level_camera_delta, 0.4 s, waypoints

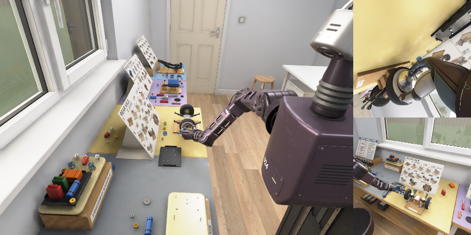R 85 665 1012, -1 0 100, -86 51 -1, 62, tips 13 2 104, 20 76 106, 5 77 106, -9 34 53, -18 34 48. Base. Camera 734, 2 50 86, 100 -3 0

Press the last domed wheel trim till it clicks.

R499500489500500500476t499513500i500489500m500488500r500500501l501499502
